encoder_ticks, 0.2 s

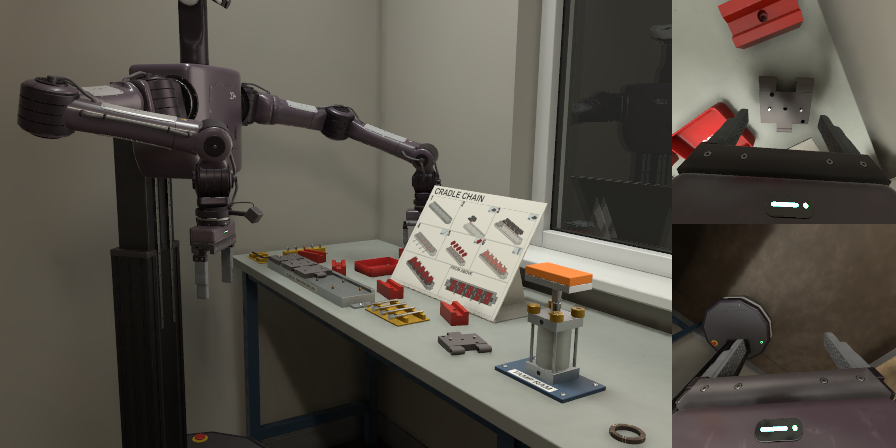R joints 102 98 -118 131 -79 -12 -62, 283 -369 138, -1 0 -100, 7 -100 0, 110. L joints 79 41 -105 42 -68 11 12, 575 443 59, 0 0 -100, 99 14 0, 98. Torso joints 793. Base. Camera 850 -1461 471, -28 95 -17, 96 28 0
3207,3161,707,3540,1149,1916,1348,110,2947,2519,850,2530,1273,2168,2188,98,793,0,0,2048

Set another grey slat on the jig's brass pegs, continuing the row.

3207,3161,707,3540,1149,1915,1348,110,2947,2521,851,2534,1274,2167,2190,98,793,0,0,2048
